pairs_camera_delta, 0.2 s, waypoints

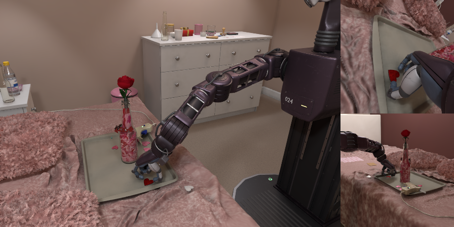R -68 211 759, 9 92 38, -94 -5 35, 20, tips 14 16 91, 14 61 90, 6 37 54, -8 35 48, -18 34 44. Camera 514, 1 -91 -42

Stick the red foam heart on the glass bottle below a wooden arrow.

position x=+0 y=-3 z=-1 rotation rx=+1.9 ry=-2.1 rz=+4.8 grip=+1 thumb thumb_x=+0 thumb_y=+0 thumb_z=+0 index index_x=+0 index_y=+1 index_z=+0 middle middle_x=+0 middle_y=-1 middle_z=+6 ring ring_x=+0 ring_y=-1 ring_z=+3 little little_x=+0 little_y=+0 little_z=+2
